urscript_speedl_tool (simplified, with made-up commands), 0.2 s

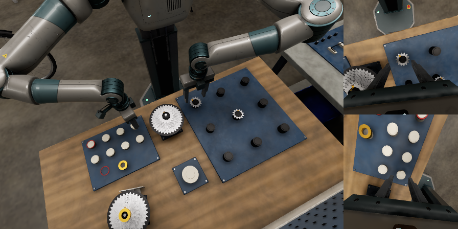R -228 740 322, 0 100 0, -57 0 82, 53. L 67 706 424, 0 100 0, 94 0 34, 76. Base. Camera 799, -5 90 43, 100 6 0

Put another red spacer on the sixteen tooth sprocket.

right: speedl(in_tool([0.000, 0.000, 0.000, 0.00, 0.00, 0.00]), a=5)
right: rq_move(149)
left: speedl(in_tool([0.007, 0.023, 0.076, 0.01, 0.02, 0.04]), a=5)
left: rq_move(103)
set_base([0.000, 0.000, 0.00])
